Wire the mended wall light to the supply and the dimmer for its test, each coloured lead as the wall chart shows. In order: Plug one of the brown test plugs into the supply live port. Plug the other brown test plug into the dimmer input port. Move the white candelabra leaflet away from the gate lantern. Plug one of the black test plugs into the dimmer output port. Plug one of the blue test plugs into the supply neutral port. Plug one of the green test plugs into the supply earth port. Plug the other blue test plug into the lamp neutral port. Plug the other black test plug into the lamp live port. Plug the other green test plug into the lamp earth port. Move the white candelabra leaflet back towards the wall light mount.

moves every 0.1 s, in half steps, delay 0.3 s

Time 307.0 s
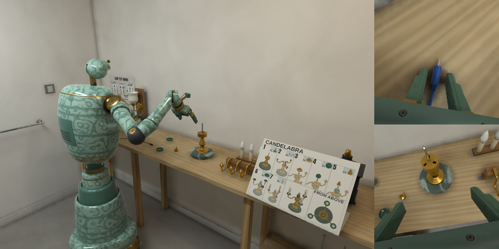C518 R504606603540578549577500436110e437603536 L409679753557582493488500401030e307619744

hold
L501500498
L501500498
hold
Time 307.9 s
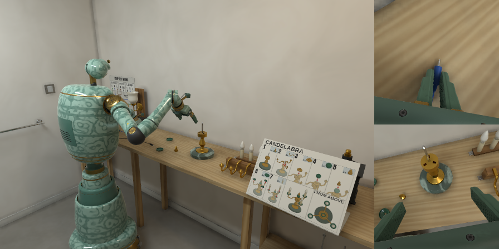C518 R504606603540578549577500436110e437603535 L409679753557582493488500401012e308619744

L440428482499474502500
L432432491498468499500
L427446502498464499500
L428460510499464502500
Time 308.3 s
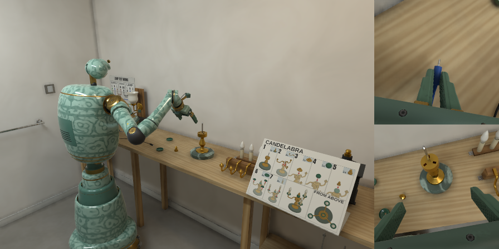C518 R504606603540578549577500436110e437603535 L402669748557582497494500400012e299615746

L432472520499462502500
L433480525500462500500
L437490530500462500500
L441496535500462500500
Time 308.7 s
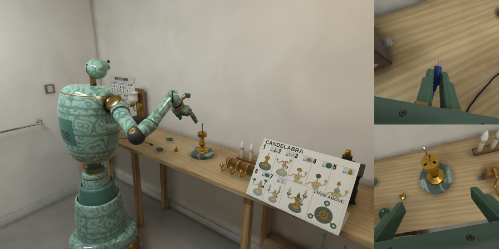C518 R504606603540578549577500436110e437603535 L388657748556582511519500402012e285609746

L444506537500462500500
L449514541500464500500
L458524546500464500500
L468534553500462500500
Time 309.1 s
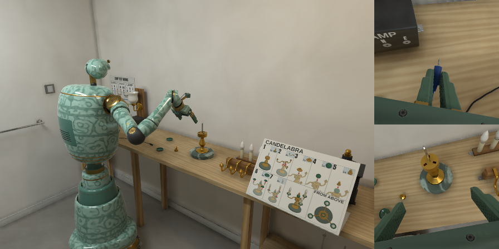C518 R504606603540578549577500436110e437603535 L375654754551582526545500411012e274604744

L488548559500466500500
L505558561499472502500
L516552551500484500500
L521540538500494500500
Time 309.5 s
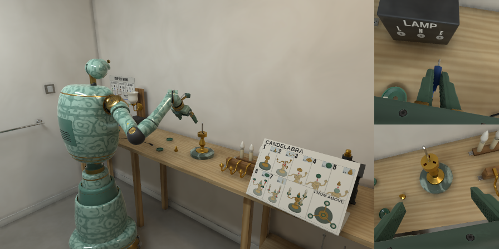C518 R504606603540578549577500436110e437603535 L366659764543582539567500426012e270604742

L514522519
L506506506
hold
hold
